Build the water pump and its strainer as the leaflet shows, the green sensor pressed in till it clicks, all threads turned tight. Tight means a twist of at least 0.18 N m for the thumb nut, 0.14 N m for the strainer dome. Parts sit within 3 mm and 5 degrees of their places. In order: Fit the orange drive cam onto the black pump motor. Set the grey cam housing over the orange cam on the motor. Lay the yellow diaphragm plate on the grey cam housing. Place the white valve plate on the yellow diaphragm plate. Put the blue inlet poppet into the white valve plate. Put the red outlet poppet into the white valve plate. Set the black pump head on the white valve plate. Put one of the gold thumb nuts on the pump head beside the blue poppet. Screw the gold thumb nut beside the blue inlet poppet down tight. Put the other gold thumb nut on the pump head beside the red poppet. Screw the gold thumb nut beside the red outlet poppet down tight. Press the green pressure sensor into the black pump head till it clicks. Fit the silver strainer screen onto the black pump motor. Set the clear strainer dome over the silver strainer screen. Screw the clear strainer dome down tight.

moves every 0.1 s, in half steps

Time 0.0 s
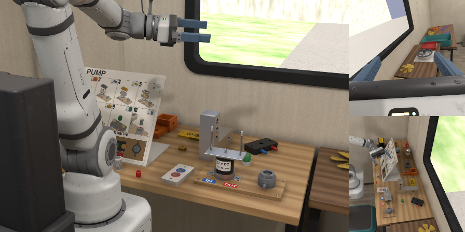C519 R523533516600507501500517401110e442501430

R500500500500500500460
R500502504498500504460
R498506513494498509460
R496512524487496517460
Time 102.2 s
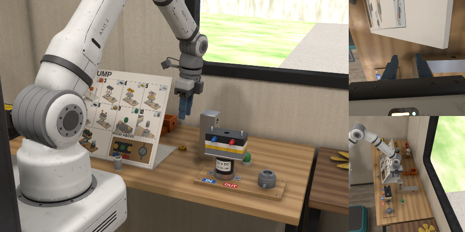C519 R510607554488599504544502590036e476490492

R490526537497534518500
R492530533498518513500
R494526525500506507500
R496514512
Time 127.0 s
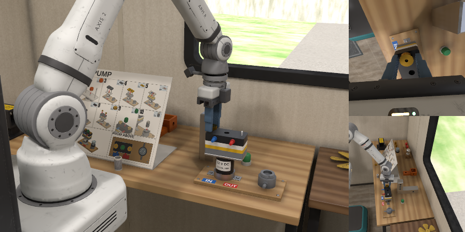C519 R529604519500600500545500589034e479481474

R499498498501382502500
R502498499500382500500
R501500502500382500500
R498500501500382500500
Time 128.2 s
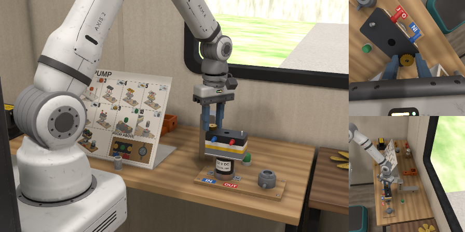C519 R529604519500600500419500441034e479481473

R500500500500380500500
R500500500500382500500
R500500500500382500500
R500500500501382502500
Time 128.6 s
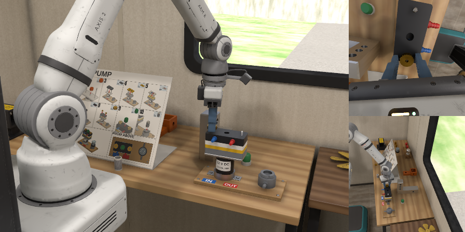C519 R529604519500600500496500400034e479481474

R500500500501390502480
R500500500502432499500
R499498498502476499500
R499498498500496500500
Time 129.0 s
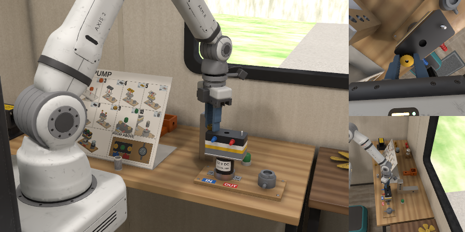C519 R529604519500600500547500412026e479481473

hold
hold
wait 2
R499498498500550500500
R499498498500600500500
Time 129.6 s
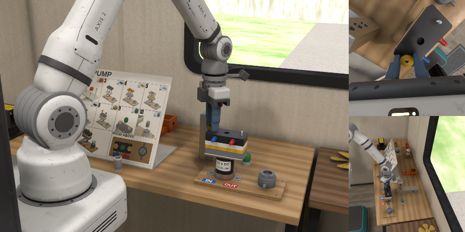C519 R529604519500600500523500403026e479481473

R500498500500616500500
R500498500498618501500
R500498500498618501500
R500498500498618501500
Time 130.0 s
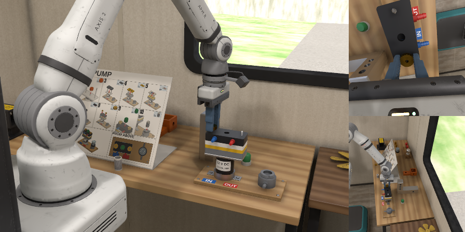C519 R529604519500600500439500420026e479481473

R500498500498618501500
R500498500498618501500
R500498500498620501500
R500498500498620501500
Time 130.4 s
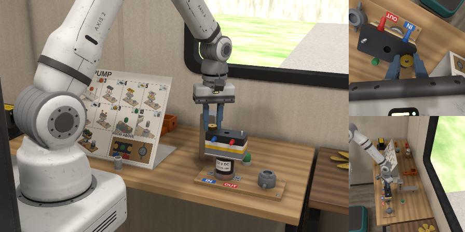C519 R529604519500600500400500498026e479481473

R500498500498618501500
R500498500498618501500
R500498500500618500500
R501498502500618500500
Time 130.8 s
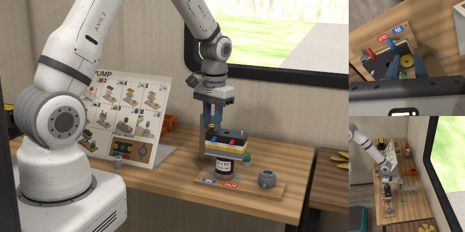C519 R529604519500600500435500576026e479481473

R503498501500618500500
R502498499500618500500
R502498499500620500500
R502498499498620501500
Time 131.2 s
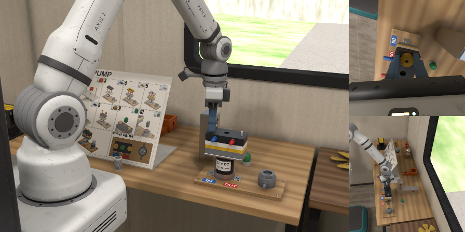C519 R529604519500600500519500598026e479481473

R502498499498618501500
R502498499497618499500
R502498499497618499500
R502498499497618499500
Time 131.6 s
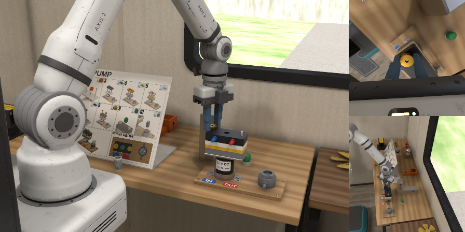C519 R529604519500600500588500547026e479481473

R502498499500618500500
R502498499500618500500
R502498499498618501500
R501498497498610501510
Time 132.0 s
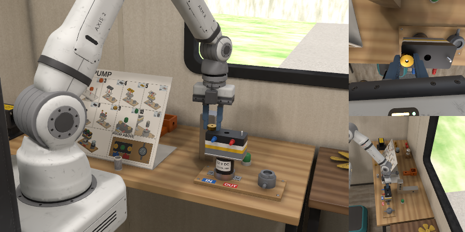C519 R529604519500600500592500462026e479481474

R501498497500570500509
R499500498500526500500
hold
R500500500500490500500
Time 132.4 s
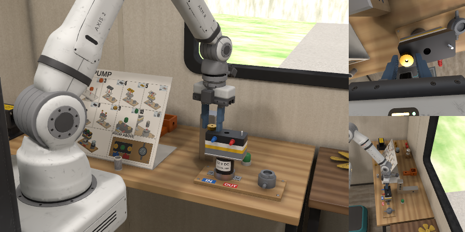C519 R529604519500600500583500444035e479481473

R500500500500450500500
R500500500500406500500
R500500500500386500500
R500498500500382500500
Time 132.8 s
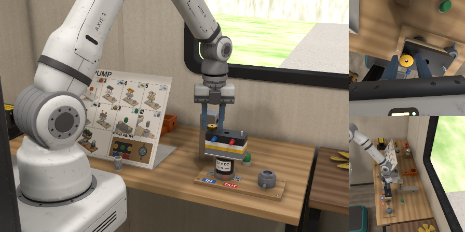C519 R529604519500600500600500509035e479481473

R500498500500382500500
R500500500500382500500
R500500500501382502500
R499500498501382502500
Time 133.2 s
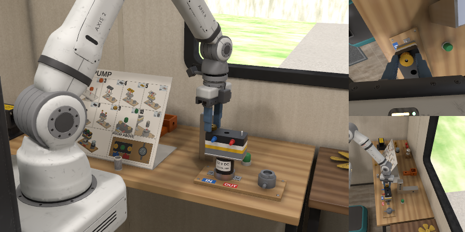C519 R529604519500600500555500583035e479481474

R499500498500382500500
R500500500500382500500
R500498500500382500500
R500500500500382500500
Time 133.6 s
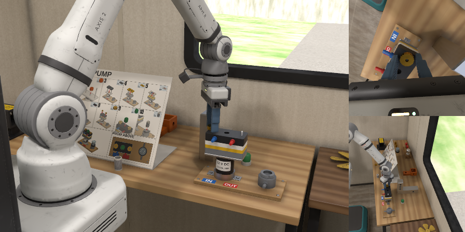C519 R529604519500600500470500595035e479481474

R500500500501382502500
R500500500501382502500
R500500500502382499500
R499498498502380499500
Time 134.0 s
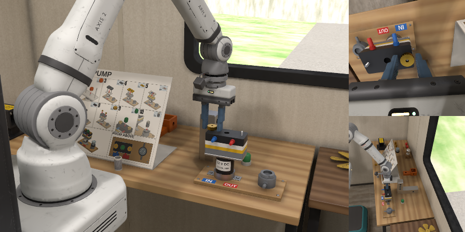C519 R529604519500600500407500536035e479481473

R500498500500380500500
R500500500500382500500
R500500500500382500500
R500500500500382500500
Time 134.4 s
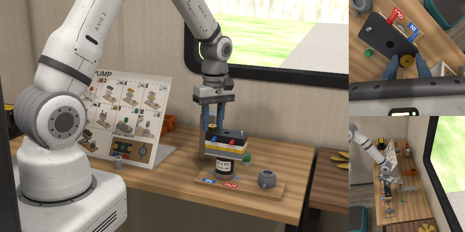C519 R529604519500600500413500450035e479481473

R500500500500382500500
R500500500500382500500
R500498500503382501500
R499498498503382501500
